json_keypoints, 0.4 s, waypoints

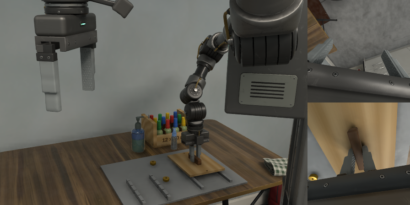R 248 -390 792, -5 7 -100, -82 -57 0, 18. L 368 445 1301, 0 0 -100, 0 100 0, 110. Base. Camera 124 914 1441, 22 -93 -29, -97 -23 0
{"right": {"points": [254.3, -398.2, 911.2, 263.9, -379.7, 791.6, 233.0, -401.0, 791.7]}, "left": {"points": [367.6, 445.1, 1420.6, 367.6, 510.1, 1300.6, 367.6, 380.1, 1300.6]}, "base": [0.0, 0.0, 0.000]}

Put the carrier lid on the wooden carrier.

{"right": {"points": [265.0, -414.7, 1059.8, 268.8, -402.1, 940.1, 251.4, -411.8, 940.2]}}
